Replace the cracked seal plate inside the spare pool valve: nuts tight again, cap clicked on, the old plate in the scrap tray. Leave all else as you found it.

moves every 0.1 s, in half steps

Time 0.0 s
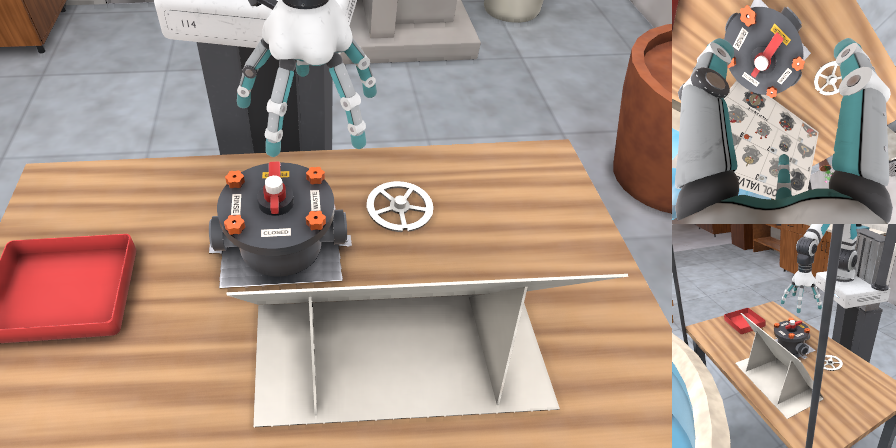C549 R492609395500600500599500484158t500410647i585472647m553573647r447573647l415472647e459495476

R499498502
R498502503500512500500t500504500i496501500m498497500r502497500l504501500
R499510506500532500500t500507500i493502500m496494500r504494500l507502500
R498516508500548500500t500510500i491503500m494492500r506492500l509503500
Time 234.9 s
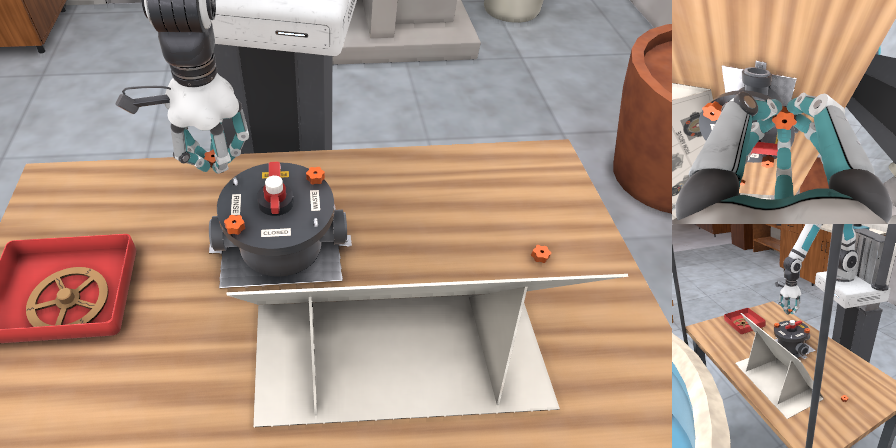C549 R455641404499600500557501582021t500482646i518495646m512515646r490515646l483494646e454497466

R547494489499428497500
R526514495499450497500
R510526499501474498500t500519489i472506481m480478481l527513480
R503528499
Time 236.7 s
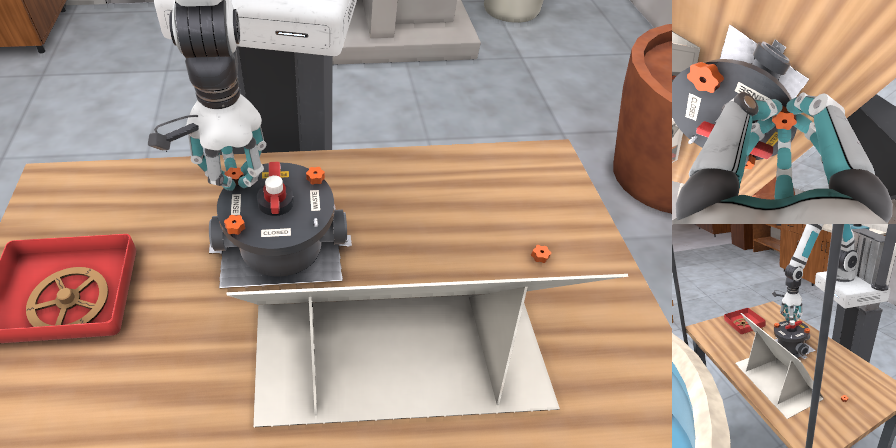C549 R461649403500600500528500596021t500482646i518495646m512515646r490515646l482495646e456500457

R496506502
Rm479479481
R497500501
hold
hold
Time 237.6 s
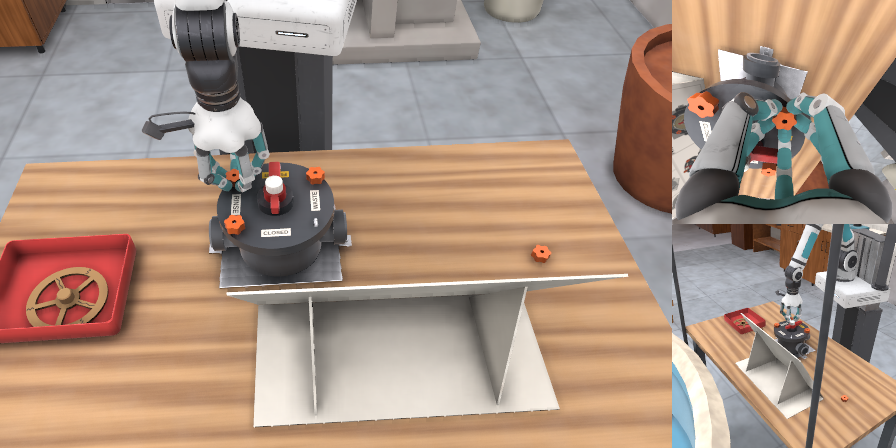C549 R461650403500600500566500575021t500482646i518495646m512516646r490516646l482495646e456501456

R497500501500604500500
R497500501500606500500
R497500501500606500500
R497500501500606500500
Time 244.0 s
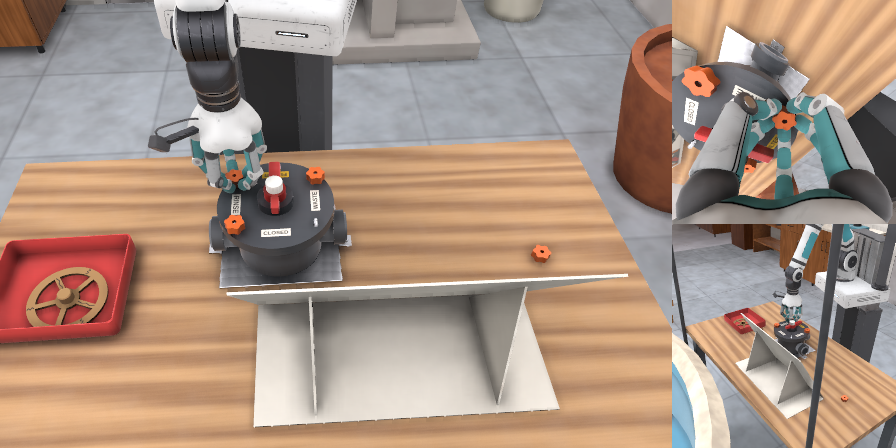C549 R461650403500600500535500594022t500481646i518494647m512516646r489515647l483494646e456501456

R499496502500562500500m488483488r512483487
R497496501500586500500
R499496502500600500500t500515491i478507486m488482487r513482486l519507487
R499496502500606500500t500517490i476508484m486479485r514479484l522508485
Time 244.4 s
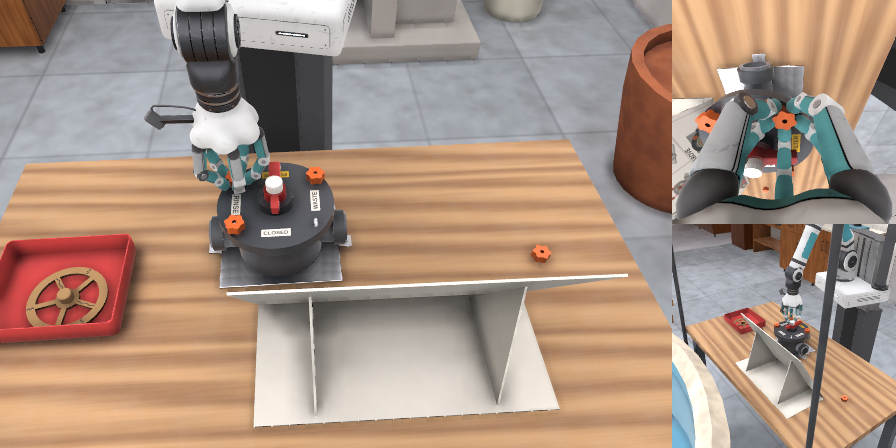C549 R461650403500600500578500563022t500481646i518494647m512516646r490515646l483494646e456501456

R499496502500606500500t500520488i472509480m484476482r516476481l526509482
R499496502500606500500
R499496502498606499500l525509482
R499496502498606499500
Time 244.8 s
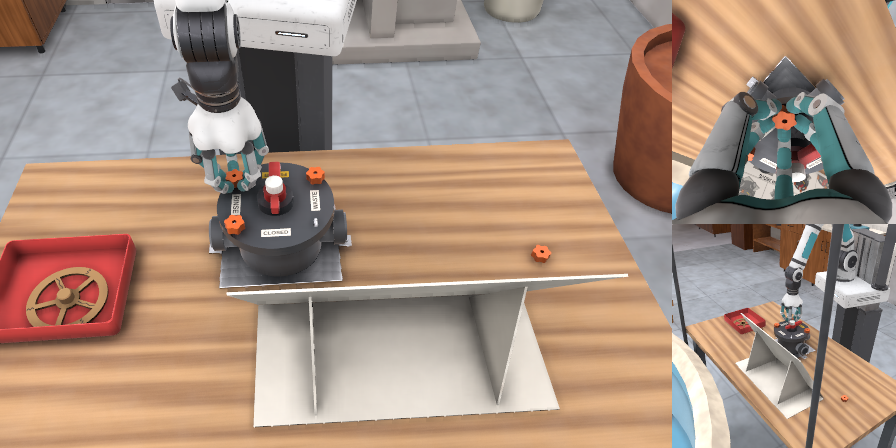C549 R461650403500600500598500480022t500481646i518494646m512516646r490515646l483494646e456501456

R499496502500606500500
R499496502500608500500
R499496502498608499500
R499496502498606499500
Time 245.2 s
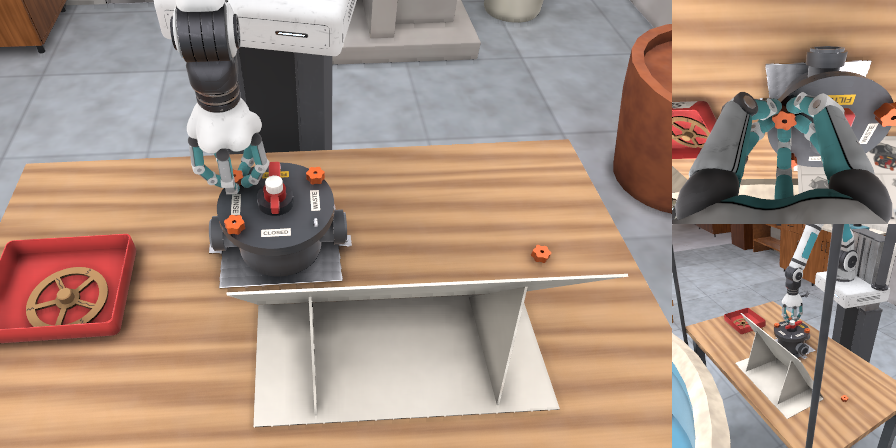C549 R461650403500600500555500417022t500481646i518494646m511516646r490515646l483494646e456501456

R500496500500606500500
R500496500500606500500
R500496500498606499500i472510480m486476482l525510482
R500496500498606499500
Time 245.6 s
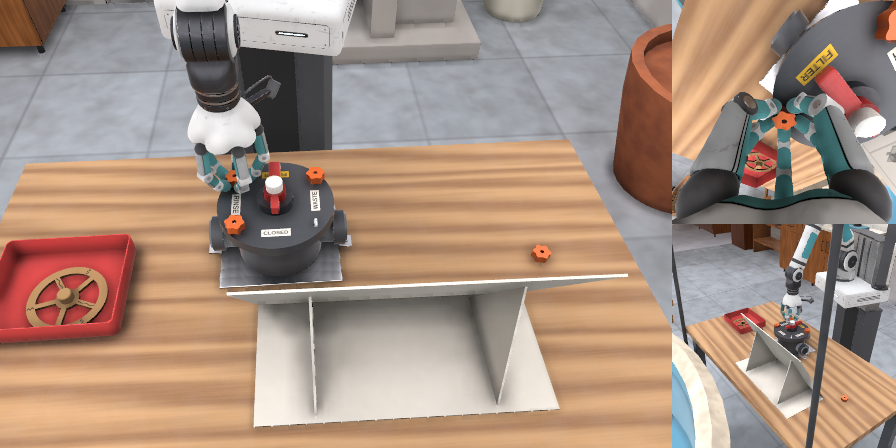C549 R461650403500600500481500402022t500481646i518494646m511516646r489515646l483494646e456501456

R500496500500606500500
R500496500500606500500
R500496500498608499500
R500496500498608499500
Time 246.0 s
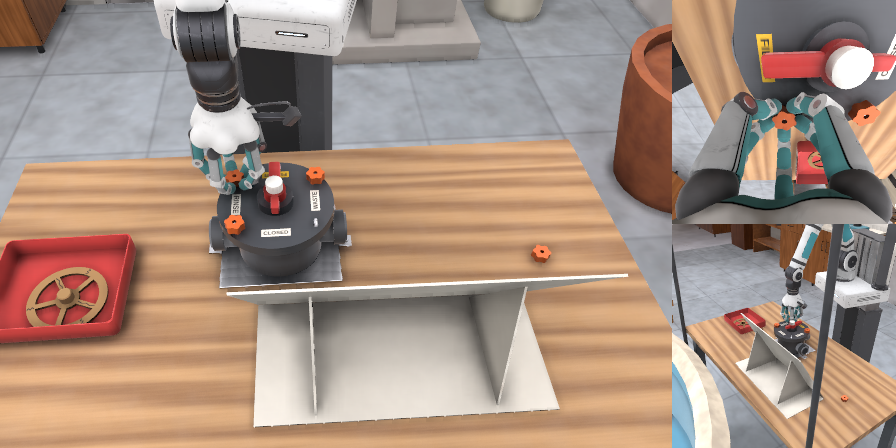C549 R461650403500600500417500444022t500482646i518494646m512516646r489515646l483494646e456501456

R498496499500606500500
R498496499500606500500
R498496499500606500500
R498496499497606501500
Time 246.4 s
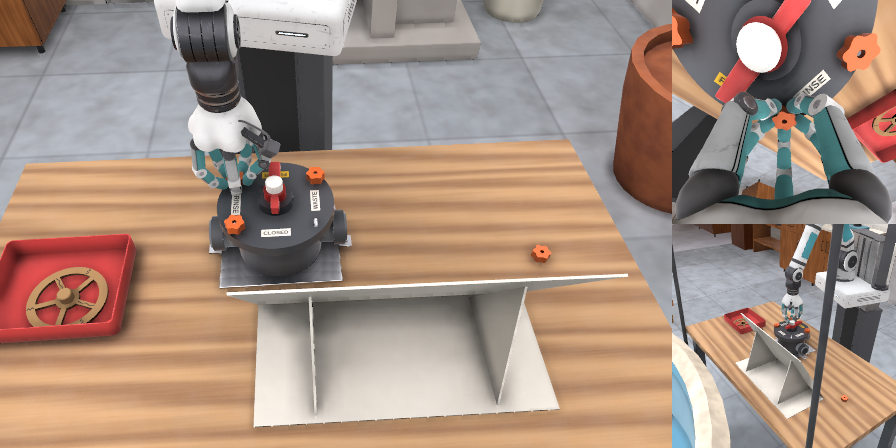C549 R461650403500600500400500509022t500482646i518494646m512516646r489515646l483494646e456501456

R498498499499606502500
R498498499500602500500t500514492i479507487m490482488r512482487l518508488
R498496499498586499500t500504498i494502497m497494497r504494497l506502497
R497496501498566499500t500499500i501500500m499500500r499500500l500499500
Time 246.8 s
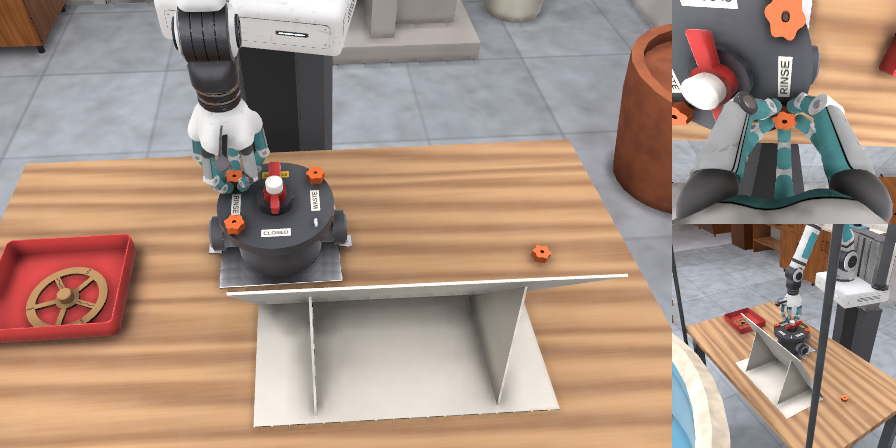C549 R461650403500600500435500576024t500481646i519494647m512517646r489516647l482494646e456501456

R497496501500536500500m500500499l500499500
R497494501500506500500t500499500m500500499r500500499l500500499
R497492501500476500500i500500499m501500499r500500499l500500499
R497492501500450500500t500497499i503499499m502502499r499502499l498499499
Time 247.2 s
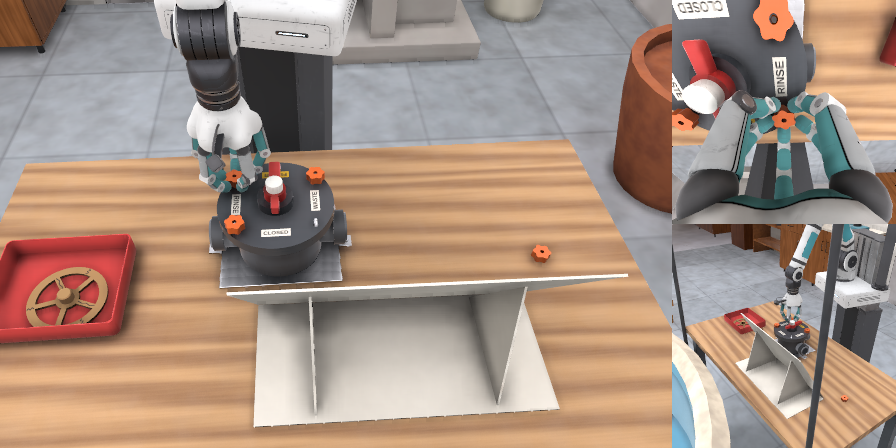C549 R461649403500600500434500575027t500479647i520494646m513518646r487517647l480493646e456500457

R499494502500422500500t500495500i506498500m504504500r497505499l494499500
R498496503500402500500m503504500r497505499l494499499
R498498503500394500500m501502501l495500500
R498500503500392500500i501499500r499501500l498500500
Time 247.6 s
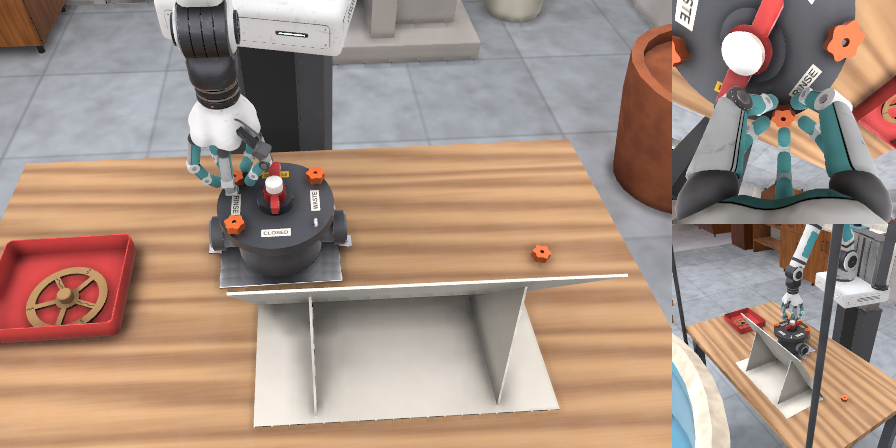C549 R461649403500600500401500514037t500474647i525492647m516522646r484522646l474492646e456500457

R499500502500392500500t500499500r500500501l500500501
R499498502500392500500
R499498502500394500500
R498498503500394500500
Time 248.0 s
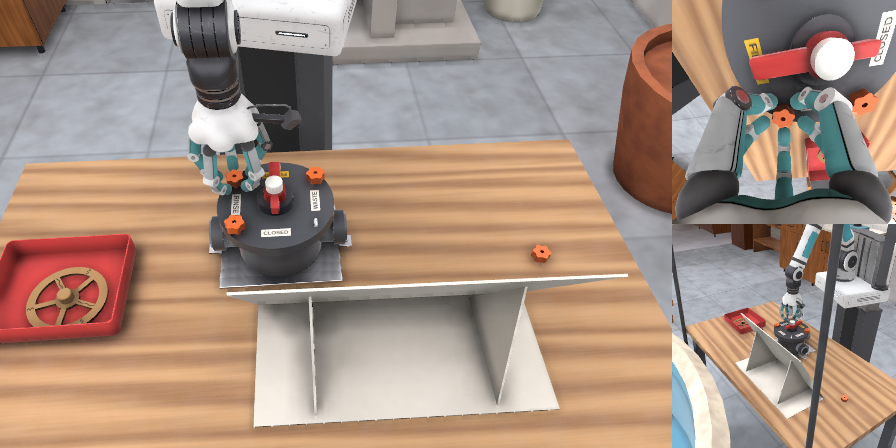C549 R461649403500600500420500439037t500474647i525492646m515521646r484522647l475492647e456500457

R498498503500392500500
R497498501500392500500
R497498501500392500500
R499498502500392500500
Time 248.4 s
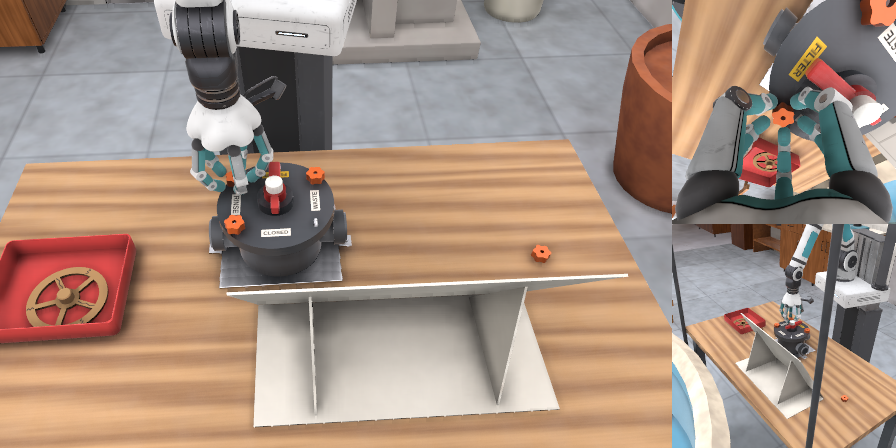C549 R461649403500600500488500401037t500474647i525492646m515521646r484522647l475492647e456500457

R498498503500394500500
R498498503500394500500
R499498502500392500500
R499498502500392500500
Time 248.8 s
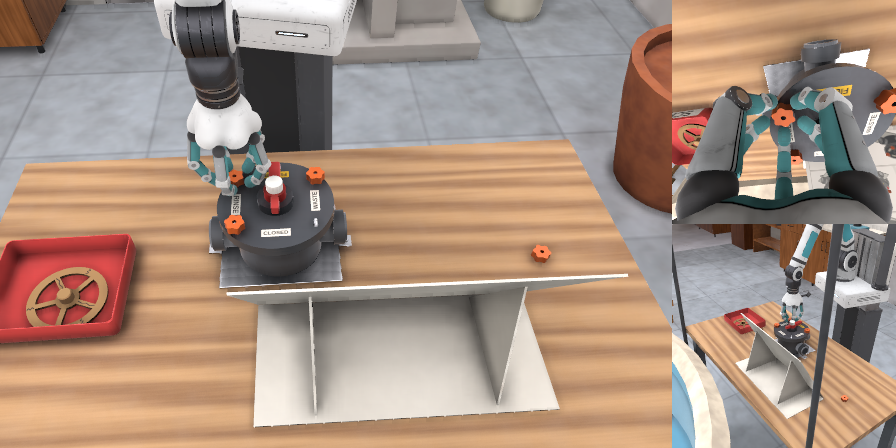C549 R461649403500600500562500421037t500474647i525492646m515521646r484522647l475492647e456500457

R497498501499392502500
R497498501499392502500
R499498502500394500500
R498498503500394500500
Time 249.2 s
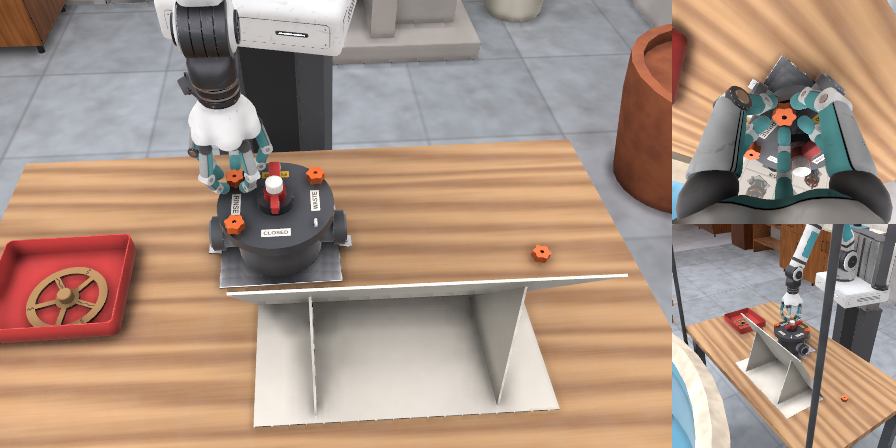C549 R461649403500600500599500488037t500474647i525492646m515521646r484522647l475492647e456500457

R498498503500392500500
R499498502500392500500
R499500502500394500500
R497502501500394500500
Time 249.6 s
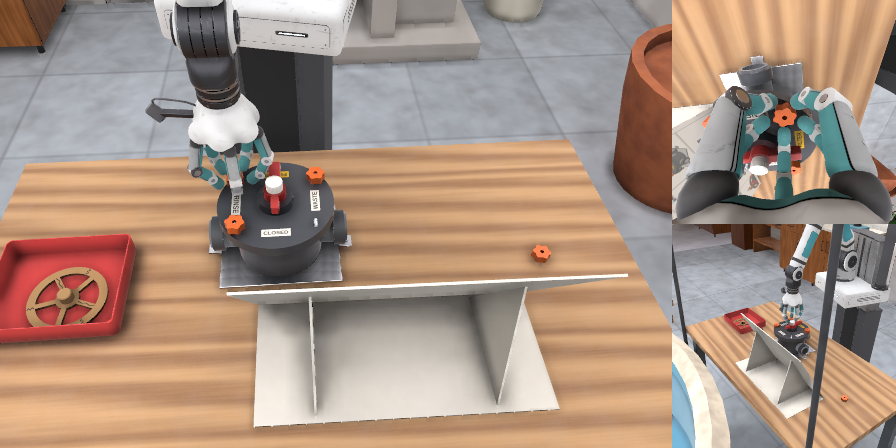C549 R461649403500600500578500562037t500474647i525492646m515521646r484522647l475492647e456500457

R496502502500394500500t500501500i499500500m500499500r501498500l502501500
R498502503500410500500t500505500i496501500m497496500r503496500l505502500
R498504503500434500500t500508500i493503500m495494500r505493500l508503500
R499502502500462500500t500506500i491503500m494492500r503495500l505502500
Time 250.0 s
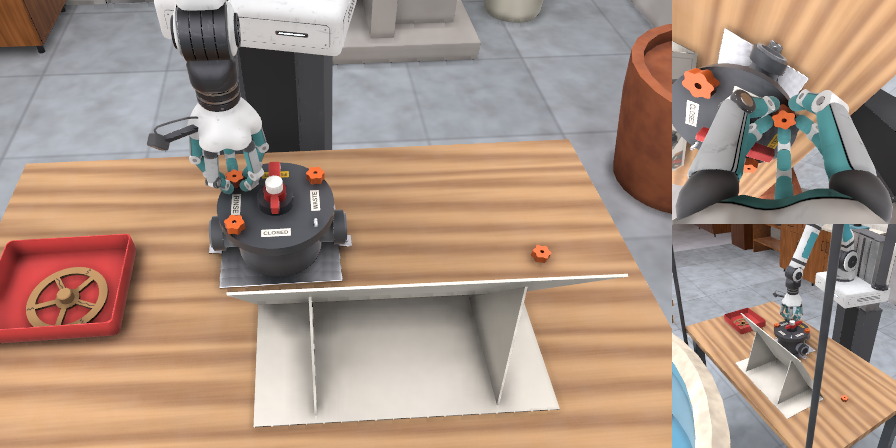C549 R461650403500600500531500595027t500479647i521493647m513518647r487518647l480494647e456501456

Rt500505500i495502500m497496500r503495500l506502500
Rt500501499i499500499m499499499r501498499l502500499
Rt500508496i490503494m493490494r508490494l512504494
R499500502498504499500t500515492i480506488m488482487r514482487l521507487
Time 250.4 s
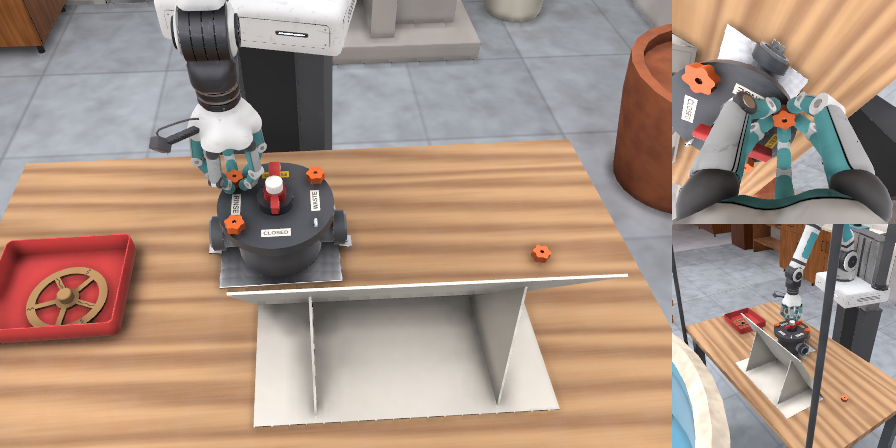C549 R461650403500600500528500596024t500480647i519494646m511517647r489516647l482494647e456501456

R499498502498522499500t500516491i479507487m487481486r514481486l521507487
R497498501498548499500r512482487
R497498501500576500500m488482487l519506488
R499498502500594500500i481507488
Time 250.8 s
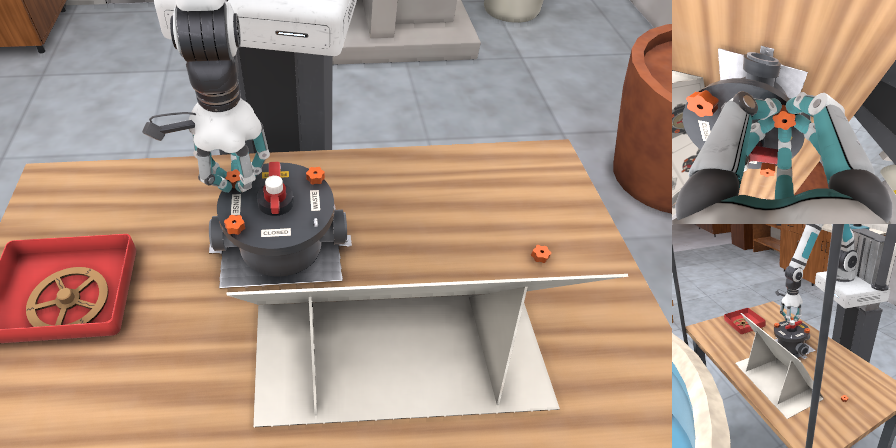C549 R461650403500600500565500576023t500481646i518494646m511516646r490516647l483495646e456501456

R499498502500604500500t500517490i478508486m486480485r513479485l522507485
R499496502500606500500t500519489i476509484m484478483r514477483l524507484
R499498502500606500500t500521487i473510481m483476480r515475480l527508481
R499498502498606499500
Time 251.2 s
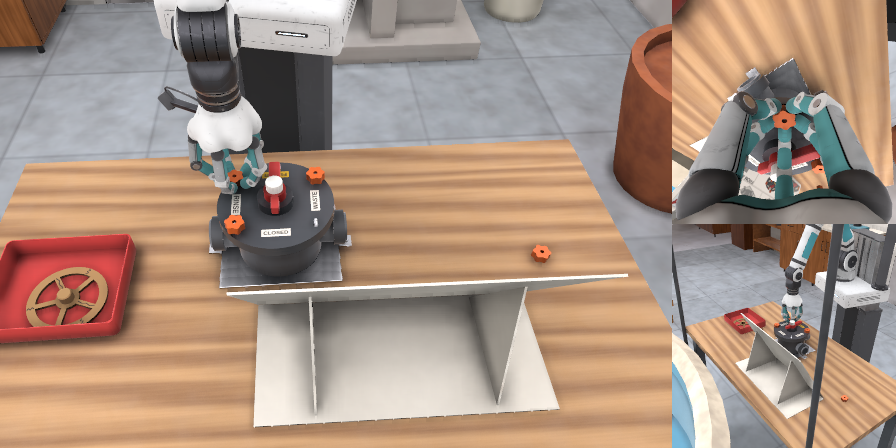C549 R461650403500600500600500509022t500481646i518494646m511516646r490516646l483494646e456501456

R499496502498606499500m483476481r515475481
R499496502500608500500r515476481
R499496502501608498500
R499496502499606497500
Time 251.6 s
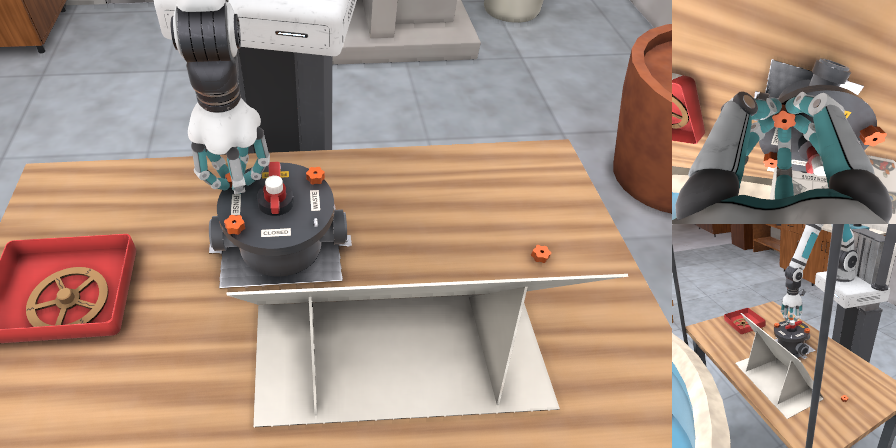C549 R461650403500600500577500436022t500481646i518494646m511515646r490515646l483494646e456501456

R499496502498606499500
R499496502500606500500
R500498500500606500500
R500498500498606499500
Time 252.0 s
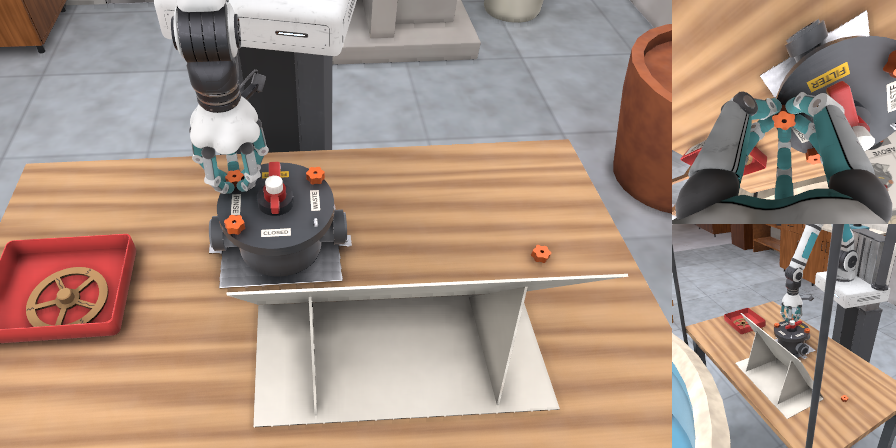C549 R461650403500600500510500400022t500481646i517494646m511515646r490515646l483494646e456501456

R500496500498606499500
R500496500498606499500i474511481m485476481r515475481l527509481
R500498500500608500500
R498498499498608499500
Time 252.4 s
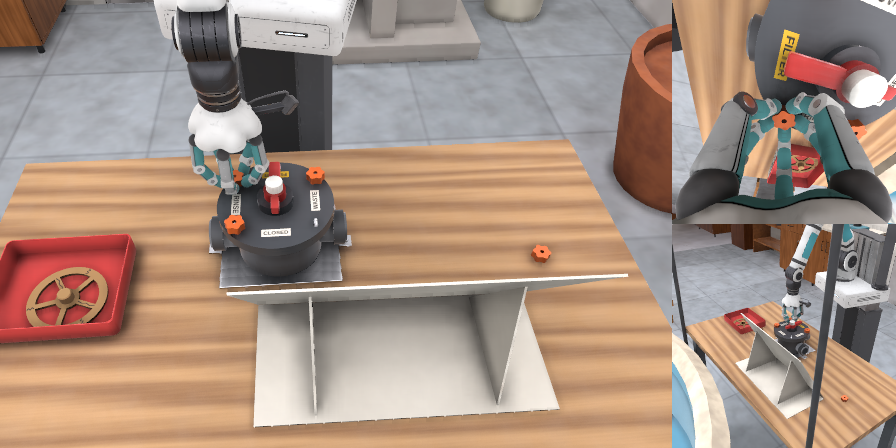C549 R461650403499600500437500423022t500481646i517494646m511516646r489515646l483494646e456501456

R498496499498606499500
R498496499498606499500
R498498499498606499500
R498498499498606499500
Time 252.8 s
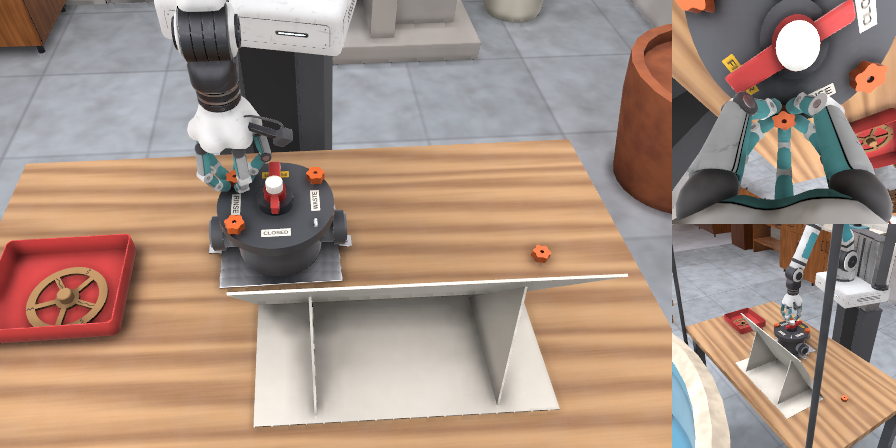C549 R461650403500600500401500489022t500481646i517494646m511516646r489515646l483494646e456501456

R498496499500606500500
R498498499500606500500
R498498499498606499500t500520488i475510483m486476482r514476482l525509482
R497496501498596499500t500510495i488505493m493488493r507488493l513505493
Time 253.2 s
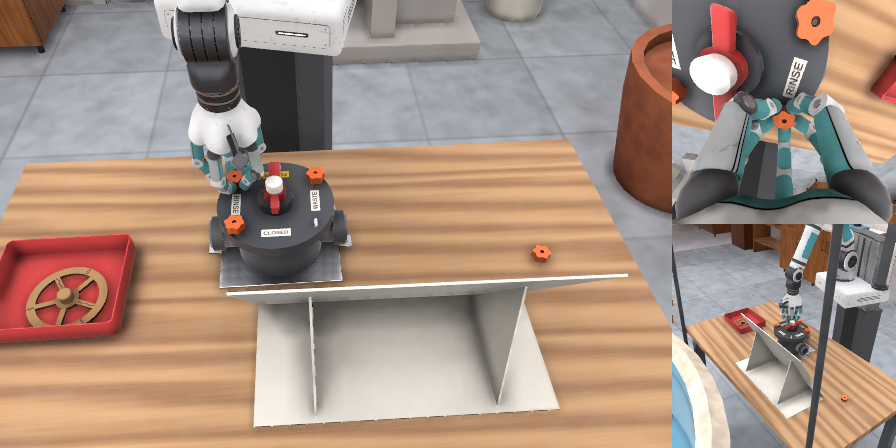C549 R461650403500600500421500562022t500481646i517494646m511516646r489516646l483494646e456501456

R497496501500578500500t500499500i499500500m500499500r500499500l501500500
R497496501500550500500i501500500m500501500r500501500l500499500
R497494501t500499500l500499500
R499494502500490500500i501500499m500500499r500500499l500500499
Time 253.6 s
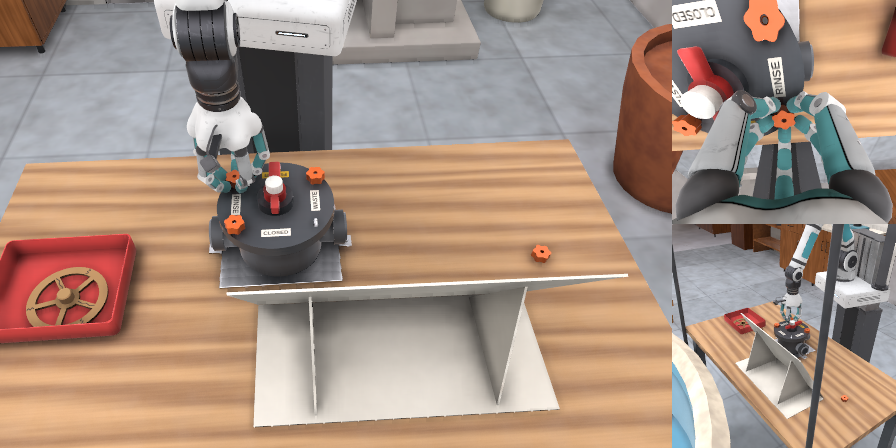C549 R461650403500600500442500582027t500479647i519494646m511518647r488518647l480494647e456501456

R499492502500460500500t500499499m501500499r499500499l500499499
R499494502500432500500t500495499i505498500m503503499r497503499l495498499
R498496503500410500500t500495500m504504499r496504499l493498499
R498498503500398500500i505499501
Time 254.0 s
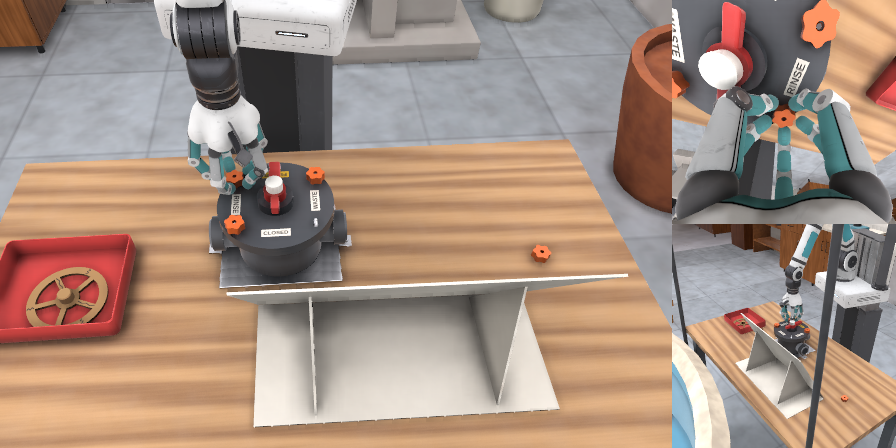C549 R461649403500600500409500541035t500475646i523492646m514521646r485521646l476492646e456500457

R498498503500394500500m502502501l497500501
R499498502500394500500m501500501r500500501l500500501
R499498502500394500500
R497498501500394500500
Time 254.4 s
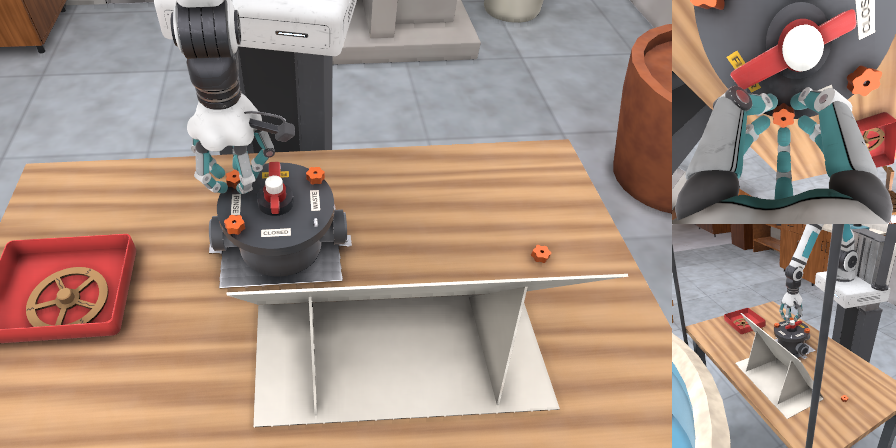C549 R461649403500600500403500474038t500474646i525492647m516522647r484522647l474492647e456500457

R496498502500394500500
R498498503500394500500
R499500502500394500500
R499500502500394500500
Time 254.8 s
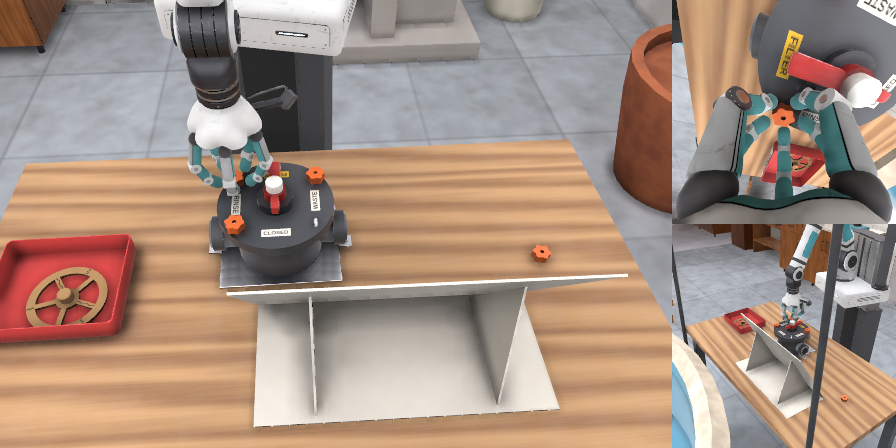C549 R461649403500600500458500409037t500474646i525492647m516521647r485521647l475492647e456500457

R497498501500394500500
R498498503500394500500
R499498502500394500500
R499498502500394500500
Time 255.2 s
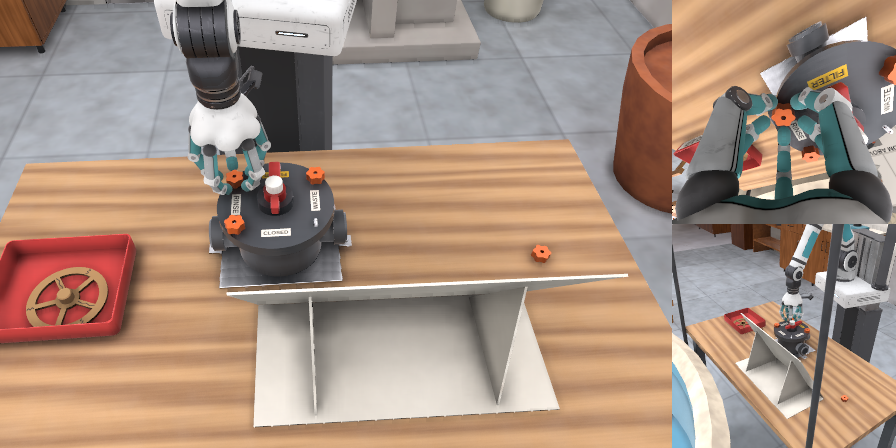C549 R461649403500600500535500406037t500474646i525492647m516521647r485521647l475492647e456500457

R497498501500394500500
R496498502500394500500
R498498503500394500500
R499498502500394500500
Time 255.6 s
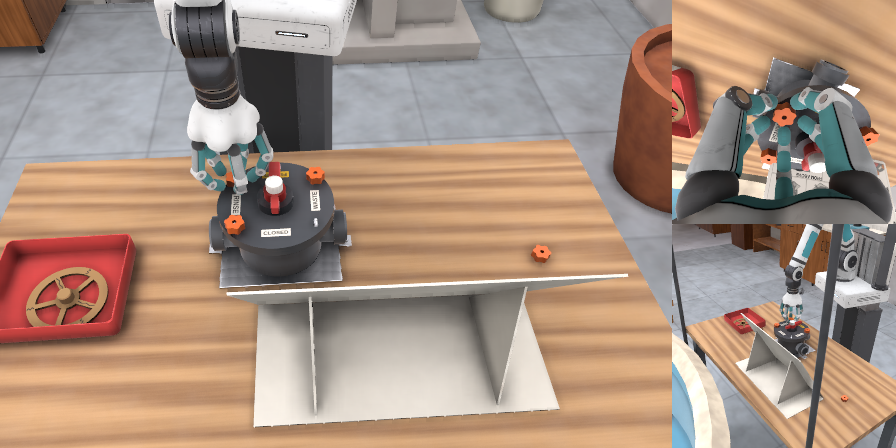C549 R461649403500600500591500458037t500474646i525492647m516521647r485521647l475492647e456500457

R499498502500394500500
R499498502499394502500
R498498503499392502500
R498498503500392500500
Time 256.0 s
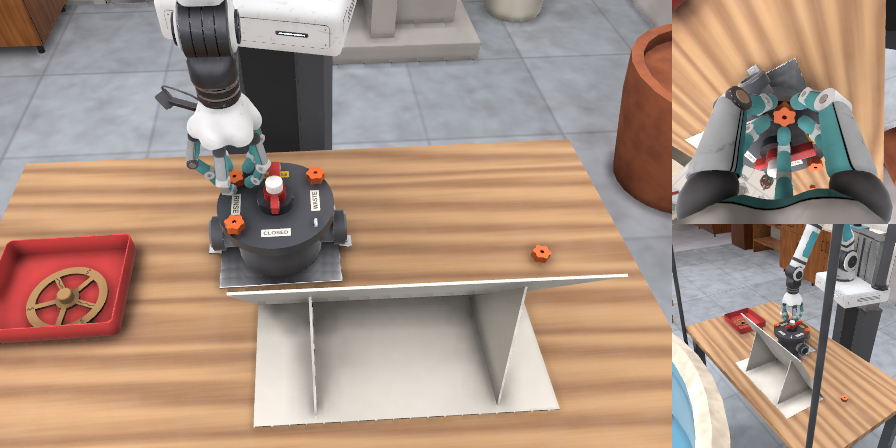C549 R461649403500600500594501534037t500474646i525492647m516521647r485521647l475492647e456500458

R497500501500394500500
R497502501500394500500
R499504502500402500500t500502500i497500500m498498500r502497500l503501500
R499504502500418500500t500506500i494502500m496495500r503495500l506502500
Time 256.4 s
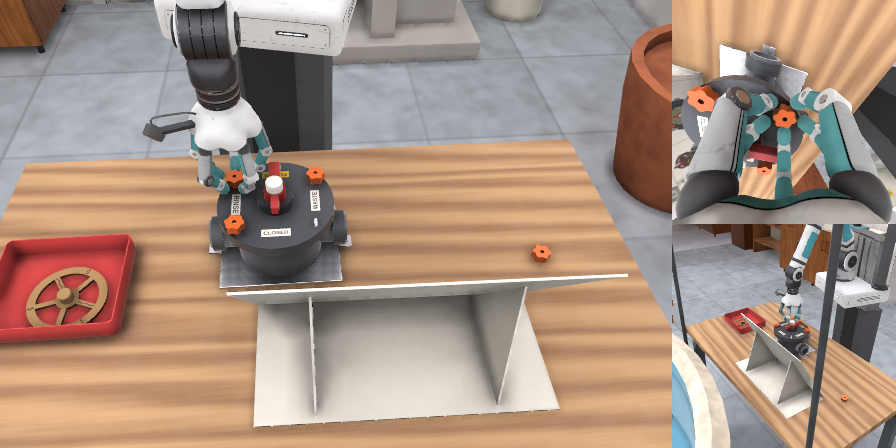C549 R461650403500600500546500589035t500475646i524492647m515521647r485520647l476492647e456500457

R499502502500442500500t500509500i491503500m494492500r503495500
R498500503498470499500t500505500i495502500m497496500r504495500l506502500
Rt500505500i499500499r504495499l506502499
R499498502500500500500t500503498i494501497m497495497r504496497l504502498
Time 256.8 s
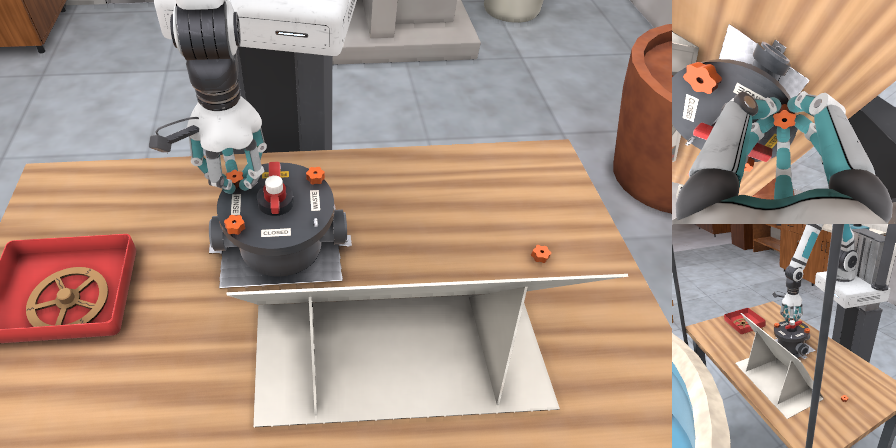C549 R461650403500600499528501596025t500480647i520494647m512517647r487516648l482494647e456500457

Rt500510494i485505491m491487491r510488491l513504492
Rt500516491i477507487m487481486r514482486l519506487
R497498501500508500500t500519488i473509482m484477482r517478482l524508483
R497498501498530499500t500520488i473510482m483476482r518478482l525508483
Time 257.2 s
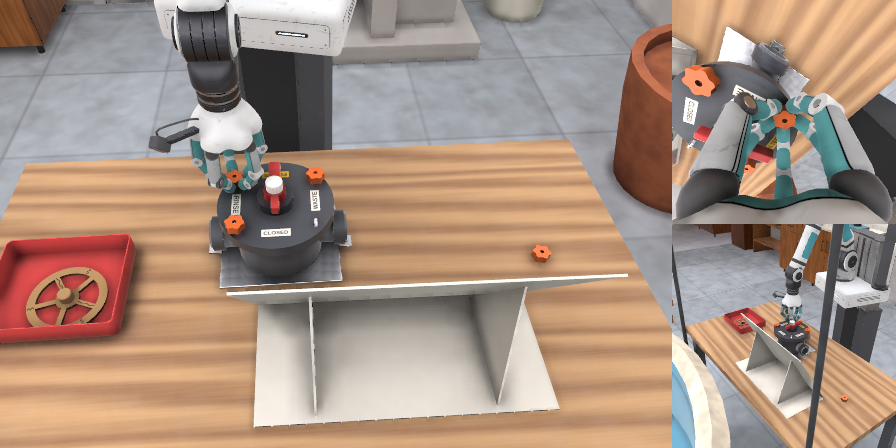C549 R461650403500600500533500594022t500482646i518493646m511516646r488515646l483495646e456501456

R499496502498556499500m483476481r518478481l525507483
R498496503500584500500l525506483
R499496502500600500500i472511481m482476480r518477480l526506482
R499496502500606500500t500522486i469512477m480473477r520474477l530506479
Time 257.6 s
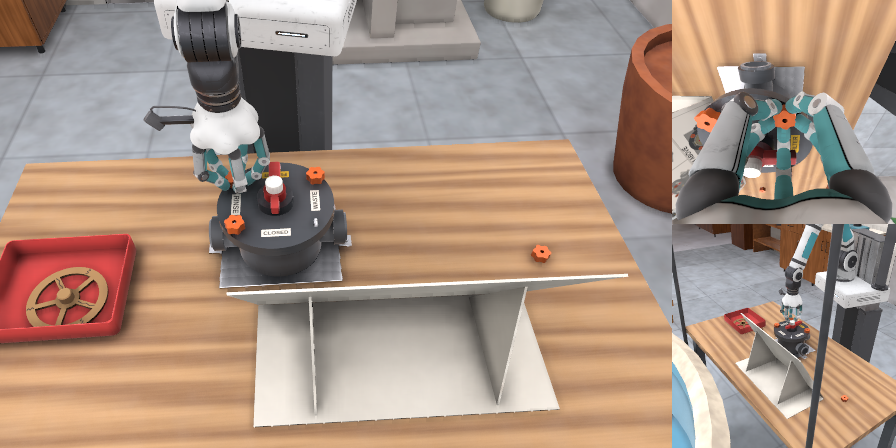C549 R461650403500600500576500565022t500482646i518493646m512515646r488515646l483495645e456501456

R499496502498608499500t500525482i466514472m478470472r522471472l533508474
R499496502498610499500t500527481i465515470m477469470r523470470l534508472
R499496502498608499500r523471471l534508473
R499496502500608500500t500526482
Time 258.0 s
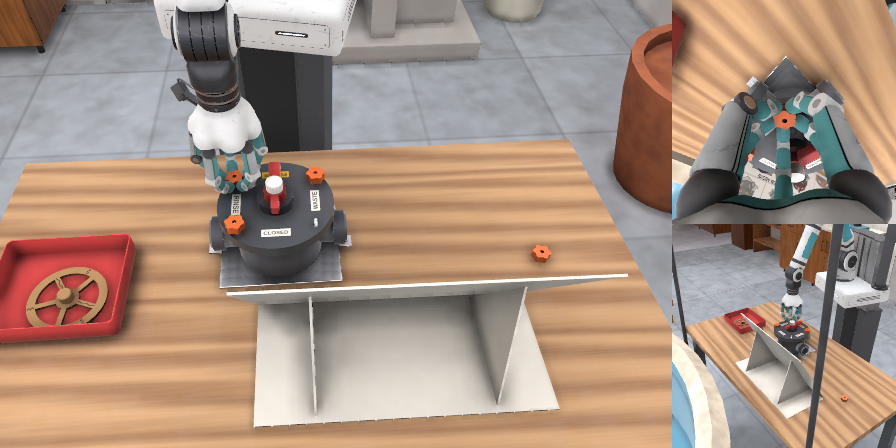C549 R461650403500600500598500481021t500482645i517493646m511515646r488515646l483495645e456501456

R499496502500608500500
R500496500498608499500
R500496500498608499500
R500496500498608499500
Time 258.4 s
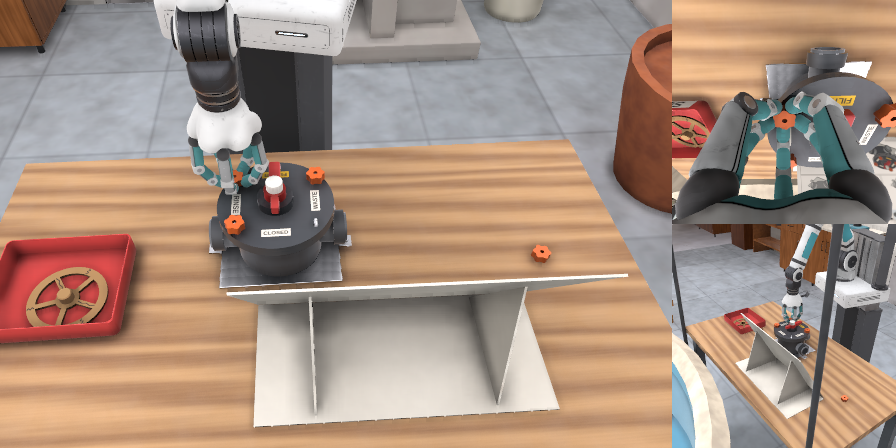C549 R461650403500600500556500417021t500482646i517493646m511515646r488514646l483495645e456501456

R500496500498608499500i465516471l535507473
R500496500498608499500
R500496500500608500500
R500496500500600500500
